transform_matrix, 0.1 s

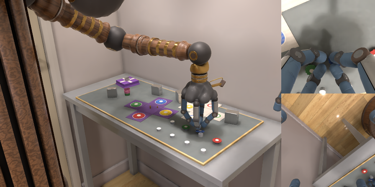R 482 -573 241, 0 0 -100, 0 100 0, 195, tips 0 -110 179, 109 0 179, 0 109 179, -109 0 179. L 539 -146 46, 0 0 -100, 49 -87 0, 16, tips 0 18 178, 18 0 177, 0 -18 177, -18 0 177. Camera -241 -773 598, 57 72 -39, 76 -64 -7
right matrix: -1.000 0.000 -0.002 0.482 0.000 1.000 0.003 -0.573 0.002 0.003 -1.000 0.241; gripper: 0.195; thumb: 0.000 -0.110 0.179; index: 0.109 0.000 0.179; middle: 0.000 0.109 0.179; ring: -0.109 0.000 0.179
left matrix: 0.871 0.492 0.004 0.539 0.492 -0.871 -0.001 -0.146 0.003 0.003 -1.000 0.046; gripper: 0.016; thumb: 0.000 0.018 0.178; index: 0.018 0.000 0.177; middle: 0.000 -0.018 0.177; ring: -0.018 0.000 0.177

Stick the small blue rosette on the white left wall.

right matrix: -1.000 0.001 -0.002 0.483 0.001 1.000 0.002 -0.572 0.002 0.002 -1.000 0.242
left matrix: 0.871 0.491 0.001 0.569 0.491 -0.871 -0.001 -0.108 0.000 0.001 -1.000 0.046; gripper: 0.017; thumb: 0.000 0.018 0.179; index: 0.020 0.000 0.179; middle: 0.000 -0.019 0.178; ring: -0.018 0.000 0.178
